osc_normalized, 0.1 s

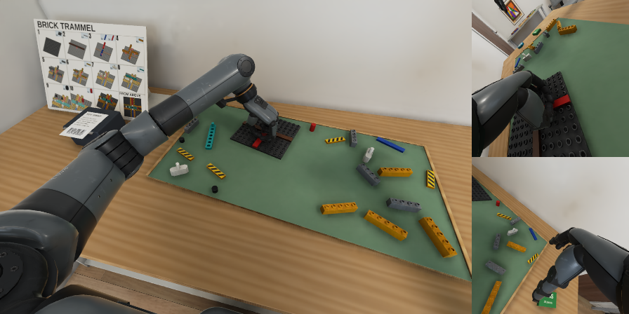R 481 -402 212, 0 0 -100, 100 0 0, 96, tips 17 -13 122, 29 106 123, 6 107 125, -18 107 121. L 618 59 20, 1 0 -100, 11 99 0, 0, tips 17 -40 107, 24 -51 109, 6 -44 75, -13 -40 66. Base. Camera 125 19 456, 66 16 -73, 24 -97 0

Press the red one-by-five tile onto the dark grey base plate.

[0.000, 0.000, 0.000, 0.000, 0.000, 0.000, -1.00, 0.000, 0.000, 0.000, 0.000, 0.000, 0.000, 0.000, 0.000, 0.000, 0.000, 0.000, 0.000, 0.001, 0.003, -0.021, -0.004, 0.003, 0.000, 0.99, 0.006, -0.035, -0.021, -0.003, 0.029, -0.024, 0.000, 0.000, -0.006, 0.000, 0.000, -0.010, 0.000, 0.000, 0.000]
